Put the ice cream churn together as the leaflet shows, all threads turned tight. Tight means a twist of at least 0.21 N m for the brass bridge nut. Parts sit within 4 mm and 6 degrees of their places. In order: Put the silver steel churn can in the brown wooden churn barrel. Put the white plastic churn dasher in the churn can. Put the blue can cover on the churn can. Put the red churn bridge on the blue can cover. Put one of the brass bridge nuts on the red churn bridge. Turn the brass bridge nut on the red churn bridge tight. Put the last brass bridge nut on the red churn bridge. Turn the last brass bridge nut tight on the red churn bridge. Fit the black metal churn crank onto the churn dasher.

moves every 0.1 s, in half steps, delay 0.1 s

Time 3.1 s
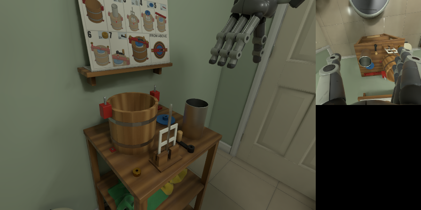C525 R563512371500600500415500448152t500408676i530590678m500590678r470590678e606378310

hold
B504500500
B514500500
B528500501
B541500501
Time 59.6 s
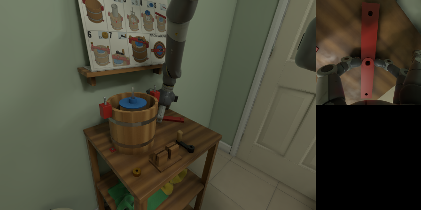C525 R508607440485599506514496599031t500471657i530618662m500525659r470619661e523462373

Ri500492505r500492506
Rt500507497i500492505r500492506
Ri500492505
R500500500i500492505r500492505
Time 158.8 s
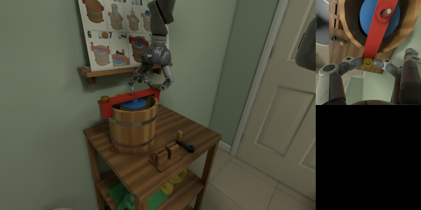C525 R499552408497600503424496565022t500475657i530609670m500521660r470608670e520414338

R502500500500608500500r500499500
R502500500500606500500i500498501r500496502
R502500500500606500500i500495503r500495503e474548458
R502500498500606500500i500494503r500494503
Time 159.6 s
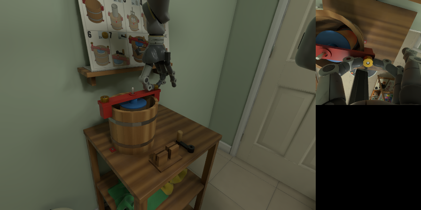C525 R499552408503600502571496570022t500475657i530601674m500521660r470600674e509435321

R500500498502606500500e488548481
R500498498500606502500i500498501r500498501
R500498498500606502500e493544489
R500500500500606500500
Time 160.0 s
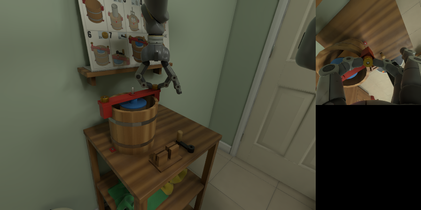C525 R500552408504600500600496495022t500475657i530596676m500521660r470597676e506445317

R500498500500604500500
R500498500500602500500t500504498m500493497e495546490
R500498500500586500500t500501499m500497499
R498500500500562500500t500499500m500501500
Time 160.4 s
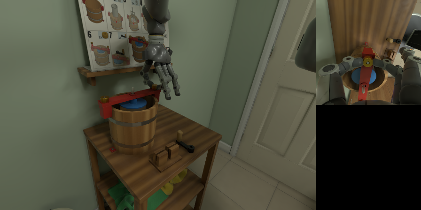C525 R499552407503600497565496424022t500475657i530595676m500521660r470596676e505455315

R500500500500514500500t500498500m500502500
R500498500500466500500t500497500m500503500
R500500500500426500500t500495500m500504499
R502500500500402500500t500496500i500514493m500505499r500513493
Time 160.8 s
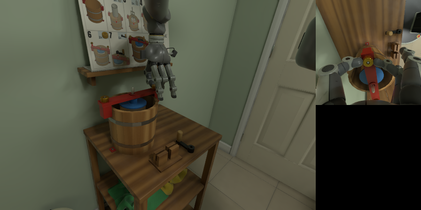C525 R499552407502600497560496420028t500473657i530595676m500524660r470596676e505454315

R502498502500396500500t500498500i500519489m500504500r500520488e505460506
R502498502500396500500i500518489r500520487
R500500500500394500500i500515490r500514490
R500500500500394500500i500511491r500510492e509456507
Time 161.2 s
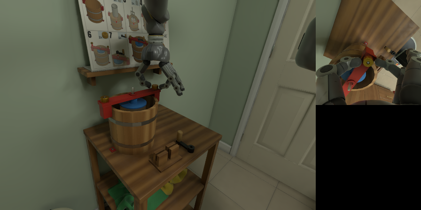C525 R499552408504600499599496488035t500470657i530614665m500528660r470616664e506444318

R500500500500394500500i500507494r500506495
R500500500500394500500i500505496r500503497
R500498500500394500500i500503497e513452515
R502498500500394500500i500503497r500502498
